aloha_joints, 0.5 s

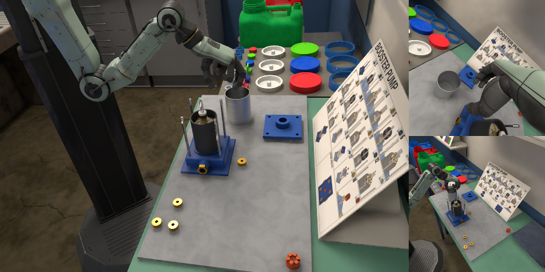R joints -54 6 126 0 -94 0, 347 401 1008, 0 -1 -100, 58 81 -1, 56, tips 20 19 148, 31 94 150, 9 94 150, -13 49 78. Torso joints 730. Base. Camera 1186 -53 1548, -73 31 -61, 48 87 -13
[-0.945, 0.097, 2.191, -0.002, -1.649, -0.007, 0.49, 0.020, 0.019, 0.148, 0.031, 0.094, 0.150, 0.009, 0.094, 0.150, -0.013, 0.049, 0.078, 0.730, 0.000, 0.000, 0.000]

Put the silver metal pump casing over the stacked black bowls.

[-1.145, 0.130, 2.019, -0.148, -1.521, 0.213, 0.84, 0.019, -0.003, 0.149, 0.031, 0.115, 0.150, 0.009, 0.116, 0.150, -0.013, 0.049, 0.079, 0.730, 0.000, 0.000, 0.000]
